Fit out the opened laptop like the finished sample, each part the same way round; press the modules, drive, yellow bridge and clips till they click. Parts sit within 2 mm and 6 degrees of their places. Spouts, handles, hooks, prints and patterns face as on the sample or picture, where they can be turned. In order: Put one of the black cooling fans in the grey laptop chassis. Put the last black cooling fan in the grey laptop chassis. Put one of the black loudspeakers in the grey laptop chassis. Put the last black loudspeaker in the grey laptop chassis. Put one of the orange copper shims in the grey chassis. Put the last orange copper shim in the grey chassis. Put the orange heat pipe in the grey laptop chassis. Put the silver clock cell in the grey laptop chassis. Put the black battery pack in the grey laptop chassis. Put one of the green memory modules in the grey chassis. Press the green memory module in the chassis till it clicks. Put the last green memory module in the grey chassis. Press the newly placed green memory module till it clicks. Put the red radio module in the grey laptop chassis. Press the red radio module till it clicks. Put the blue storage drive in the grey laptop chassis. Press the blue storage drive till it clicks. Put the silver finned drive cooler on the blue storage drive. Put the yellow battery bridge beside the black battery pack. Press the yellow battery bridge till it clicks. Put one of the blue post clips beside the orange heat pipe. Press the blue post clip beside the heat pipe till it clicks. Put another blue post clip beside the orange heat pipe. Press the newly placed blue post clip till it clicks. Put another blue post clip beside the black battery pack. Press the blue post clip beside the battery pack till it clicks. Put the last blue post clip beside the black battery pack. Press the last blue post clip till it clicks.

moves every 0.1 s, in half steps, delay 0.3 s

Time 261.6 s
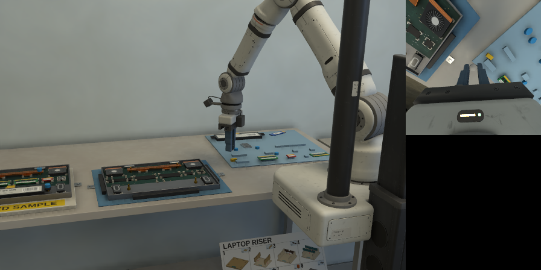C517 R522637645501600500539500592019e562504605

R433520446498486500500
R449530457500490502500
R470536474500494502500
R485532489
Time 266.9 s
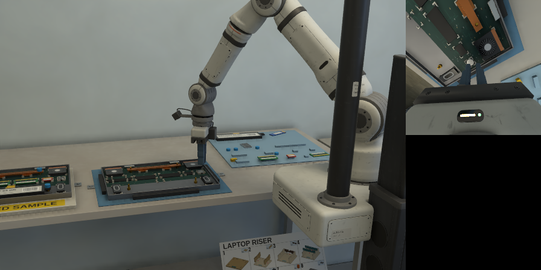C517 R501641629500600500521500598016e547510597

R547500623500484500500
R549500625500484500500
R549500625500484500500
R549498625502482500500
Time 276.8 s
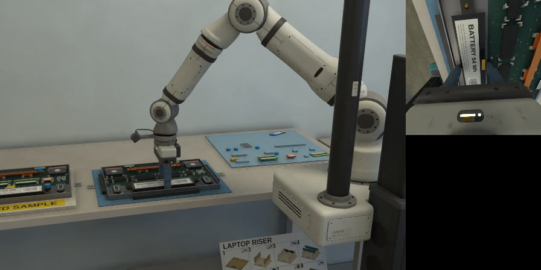C517 R473649598500600500472500596060e531519580

R544458531
R567470550
R586486565500502500500
R598496572
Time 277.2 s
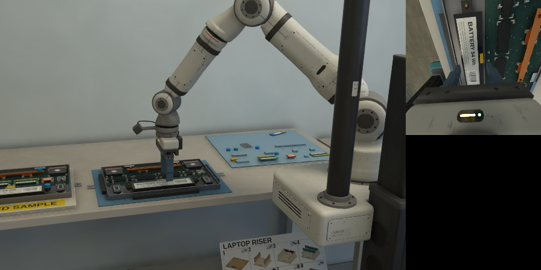C517 R475642600500600500472500596060e535514580

R603500576
R603500576500502500500
R603500576
R603500576
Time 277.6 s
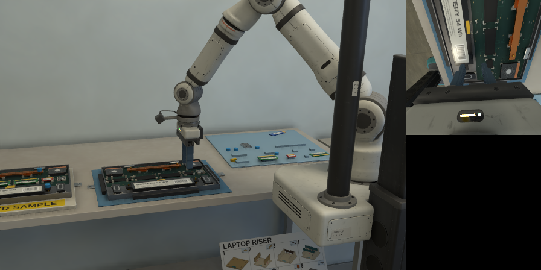C517 R492638612499600499473500596038e545507587

R603500576
R603500576502502498500
R603500576
R603500576500502498500
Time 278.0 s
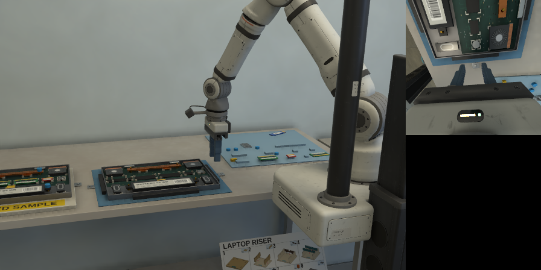C517 R514638629499600499473501596038e557503596

R603500576
R599502574
R592506571502502500500
R576512558
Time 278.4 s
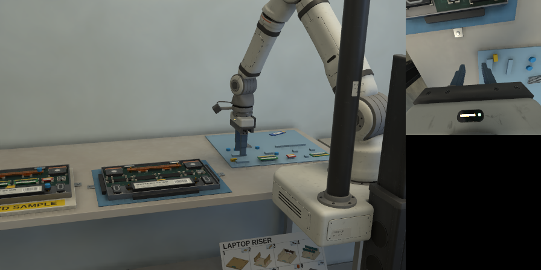C517 R536638645499600499474501597038e568501605

R552518541
R529518524
R513514511
hold
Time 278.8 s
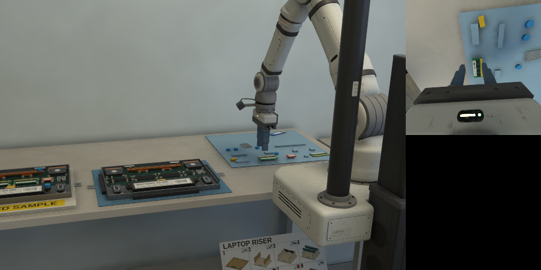C517 R555640659499600499475501597038e578503613

R500502500
hold
hold
hold
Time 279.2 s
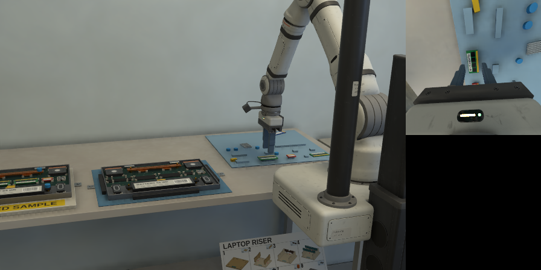C517 R559643662499600499475500597038e579505617

hold
R500502498500500498500
R500506498
R500514500
R500522500
R500526500
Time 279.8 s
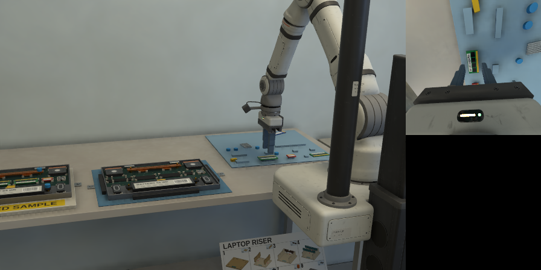C517 R559643662500600499476500597038e579505617

R500526500
R500518500
R500510500
hold
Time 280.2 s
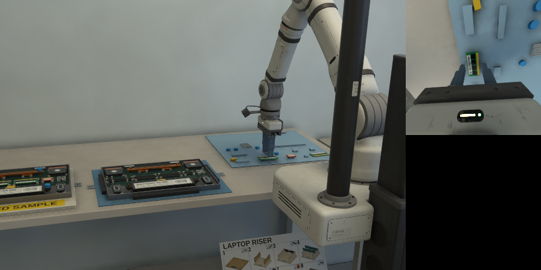C517 R559646662500600499475501597038e578507619

hold
R500500500500498500485
hold
hold
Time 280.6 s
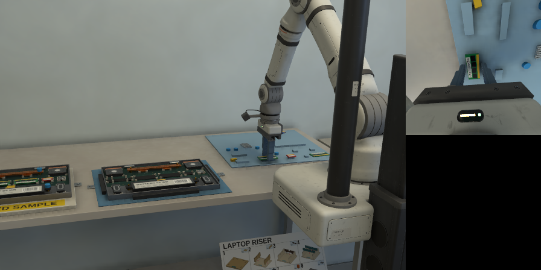C517 R559650662500600499476501597038e577509621

hold
hold
hold
R500500500500500500493
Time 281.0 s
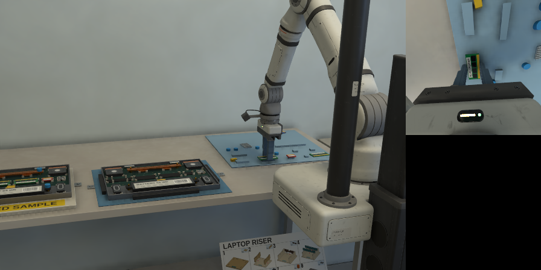C517 R559650662500600499475501597030e577509621

R500500500500500500504
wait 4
R502494498
R500484498
R494466496
R486452493
R467448482
R446456471
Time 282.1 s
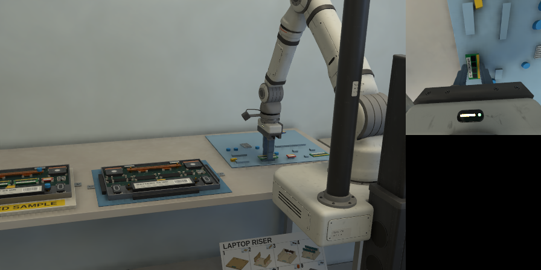C517 R559648662500600499475501597029e577508620

R424474460
R411490455
R405498453
R403500452
